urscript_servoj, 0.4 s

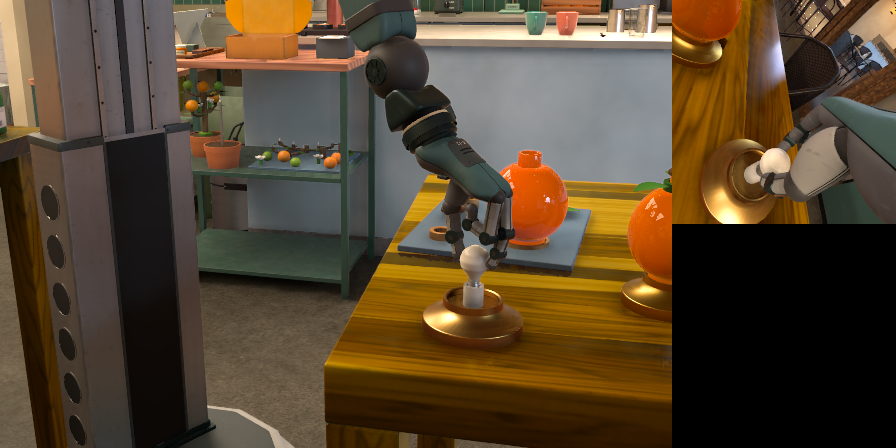R joints 1 90 64 -11 0, 701 0 94, 0 0 -100, 100 -2 0, 18, tips 16 24 124, 15 68 125, 6 45 63. Torso joints 932. Camera 1203 -741 409, -67 68 -30, 71 70 -1
servoj([0.0230, 1.5794, 1.1126, -0.1998, -0.0036])
rq_move(207)
set_thumb([0.016, 0.024, 0.124])
set_index([0.015, 0.068, 0.125])
set_middle([0.006, 0.045, 0.063])
set_torso([0.932])

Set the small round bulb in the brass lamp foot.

servoj([0.0232, 1.5835, 1.1098, -0.2002, -0.0038])
set_thumb([-0.002, 0.025, 0.124])
set_index([0.031, 0.067, 0.125])
set_middle([0.006, 0.045, 0.066])
